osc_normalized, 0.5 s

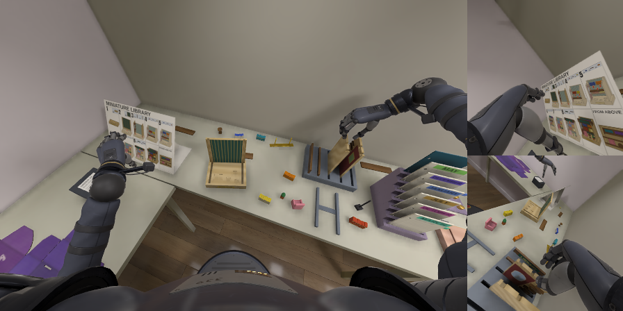R 568 -464 227, 1 1 -100, 21 98 1, 24, tips 15 28 125, 21 67 126, 4 66 125, -13 67 122, -28 69 109. L 500 397 215, 58 27 -77, -69 -32 -64, 96, tips 15 12 123, 21 -106 124, 4 -106 125, -13 -107 122, -28 -104 102. Base. Head 0 52. Camera 126 0 666, 62 0 -79, 0 -100 0

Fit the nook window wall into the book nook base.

[0.000, -0.016, -0.003, 0.000, 0.000, 0.000, 0.50, 0.000, 0.000, 0.000, 0.000, 0.000, 0.000, 0.000, 0.000, 0.000, 0.000, 0.000, 0.000, 0.000, 0.000, 0.000, 0.000, 0.000, 0.000, 0.000, 0.000, 0.000, -1.00, 0.000, 0.000, 0.000, 0.000, 0.000, 0.000, 0.000, 0.000, 0.000, 0.000, 0.000, 0.000, 0.000, 0.000, 0.000, 0.000, 0.000, 0.000, 0.000, 0.000]
